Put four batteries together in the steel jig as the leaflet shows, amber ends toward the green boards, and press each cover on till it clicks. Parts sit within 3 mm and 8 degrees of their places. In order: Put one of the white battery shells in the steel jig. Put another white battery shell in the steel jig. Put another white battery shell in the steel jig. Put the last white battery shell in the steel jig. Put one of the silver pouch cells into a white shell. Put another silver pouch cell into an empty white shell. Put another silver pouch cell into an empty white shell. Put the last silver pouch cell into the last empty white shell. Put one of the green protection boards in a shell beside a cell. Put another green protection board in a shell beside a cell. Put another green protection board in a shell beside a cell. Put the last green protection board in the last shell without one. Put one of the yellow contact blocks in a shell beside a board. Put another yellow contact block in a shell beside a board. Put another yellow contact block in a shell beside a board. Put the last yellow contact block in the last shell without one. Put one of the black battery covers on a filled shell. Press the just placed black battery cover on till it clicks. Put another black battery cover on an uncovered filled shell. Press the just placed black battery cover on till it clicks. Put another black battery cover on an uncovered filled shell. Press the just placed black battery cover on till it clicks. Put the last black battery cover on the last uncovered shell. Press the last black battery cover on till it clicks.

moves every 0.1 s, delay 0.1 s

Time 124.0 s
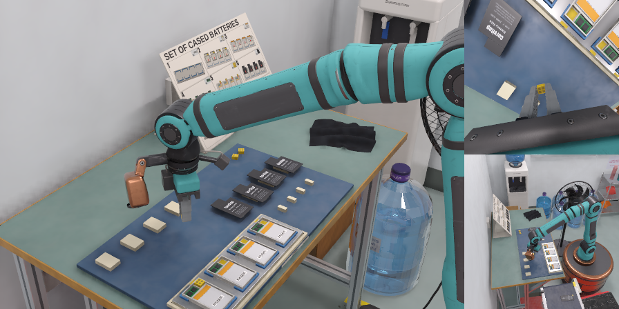C532 R479703501500600500515500401015

R536500451500543500500
R536501452499542500500
R533502456499539500500
R529504462499534500500
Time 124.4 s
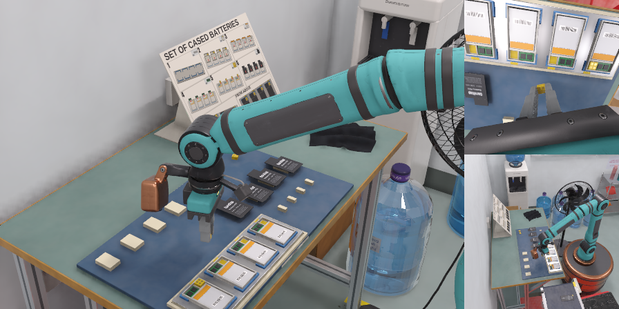C532 R492703484500600500465500406015

R520506473500524499500
R511508484500514499500
R504508493500507499500
R501507498
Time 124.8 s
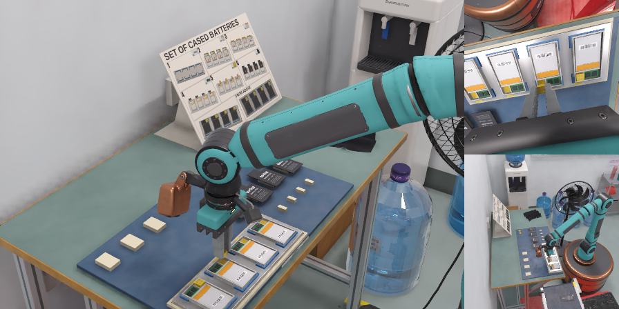C532 R497705477500600500445500417015

hold
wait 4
R498501500
R498502500
hold
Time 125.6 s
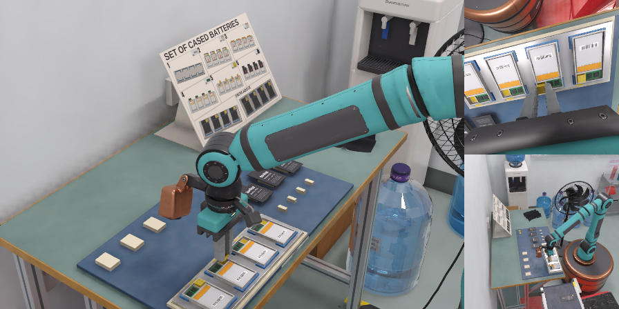C532 R497706477500600500444500417015

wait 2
R499501500
R499502500
R499504500500499500500
R499506500
